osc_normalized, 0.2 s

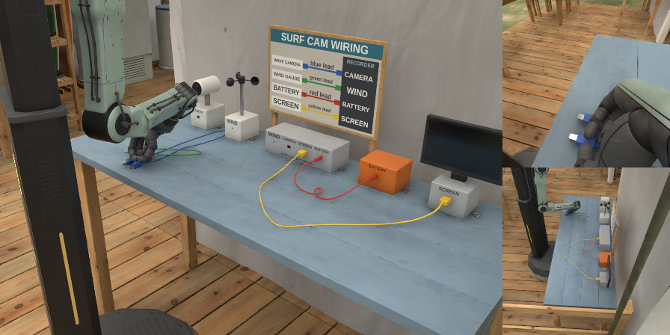R 175 214 817, -43 -30 -85, -28 94 -19, 0, tips 22 42 129, 24 70 130, 8 52 89, -13 48 80. Base. Camera -219 -1259 1491, 43 80 -42, 88 -48 0

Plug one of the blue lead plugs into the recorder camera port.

[0.015, -0.042, 0.005, 0.000, 0.000, 0.000, 0.99, 0.000, 0.000, 0.000, 0.001, 0.000, 0.006, 0.000, 0.000, 0.000, 0.000, 0.000, 0.000, 0.000, 0.000, 0.000]
